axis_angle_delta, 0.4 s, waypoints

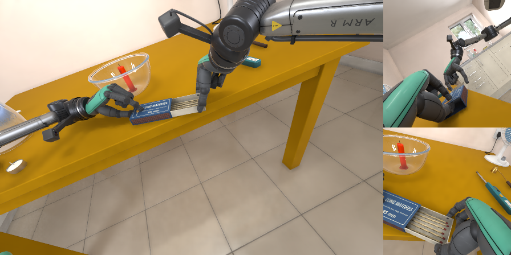R 615 224 769, -18 37 -91, 90 44 1, 38, tips 15 10 124, 15 80 126, 6 45 63, -10 43 56, -22 42 51. L 539 377 775, 34 -72 -61, -28 55 -79, 0, tips 16 -38 123, 16 -55 124, 6 -45 63, -10 -43 56, -22 -42 51. Camera 308 45 993, 60 46 -66, 41 -88 -24

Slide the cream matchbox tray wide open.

right position: 0.1 0.2 0.0; rotation: 0.70 -0.64 -0.32 0.1; gripper: 2.3; thumb: 0.1 1.2 -0.1; index: 0.1 -1.2 -0.1; middle: 0.0 0.0 0.0; ring: 0.0 0.0 0.0; little: 0.0 0.0 0.0
left position: 0.1 0.3 0.3; rotation: 0.93 0.37 -0.02 0.4; gripper: 0.1; thumb: 0.0 0.3 0.0; index: 0.0 -0.3 0.0; middle: 0.0 0.0 0.0; ring: 0.0 0.0 0.0; little: 0.0 0.0 0.0
